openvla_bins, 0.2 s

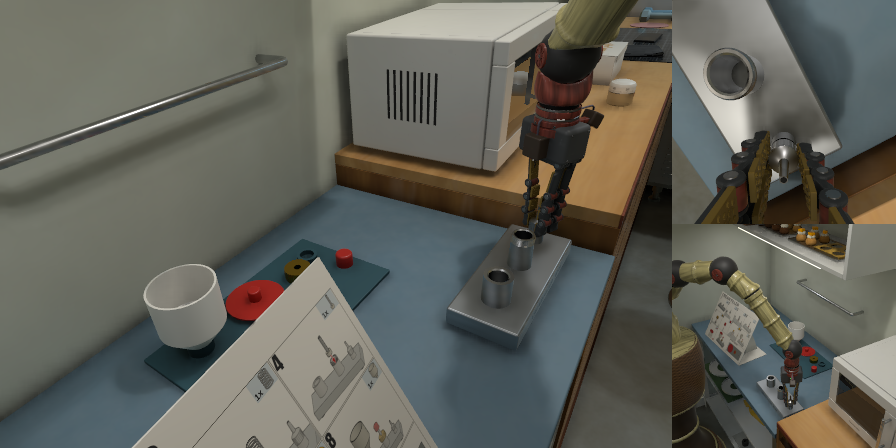R 355 -9 799, 8 85 53, -45 -44 78, 24. Base. Camera 524, -8 -85 -53

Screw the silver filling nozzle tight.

128 128 128 136 201 172 35 128 128 128
